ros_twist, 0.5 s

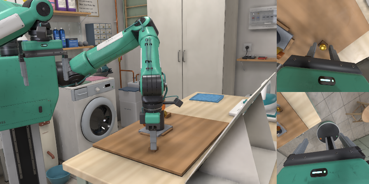R 420 61 292, 0 0 -100, 0 -100 0, 110. L 573 359 41, 0 0 -100, 79 -61 0, 44. Camera 1206 -100 413, -82 52 -23, 55 84 -5

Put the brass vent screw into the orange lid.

right_twist: {linear: {x: 0.000, y: 0.000, z: 0.000}, angular: {x: 0.00, y: 0.00, z: 0.00}}
right_gripper: {position: 0.110}
left_twist: {linear: {x: 0.000, y: -0.001, z: -0.003}, angular: {x: 0.00, y: 0.00, z: 0.00}}
left_gripper: {position: 0.006}
